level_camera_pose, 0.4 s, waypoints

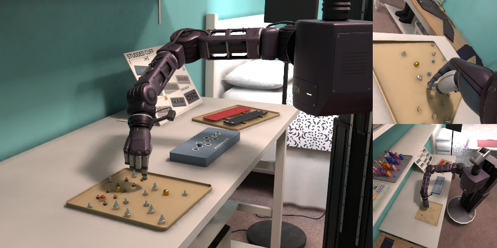R -106 433 1058, 0 100 0, -3 0 -100, 0, tips 13 32 105, 14 45 106, 5 37 59, -8 35 53, -18 33 48. Base. Camera 475, 0 27 96, 100 0 0
R474608514500600500497500400000t500500500i500500500m500500500r500500500l500500500 B500500500

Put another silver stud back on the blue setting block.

R483598530t500504499i501496499
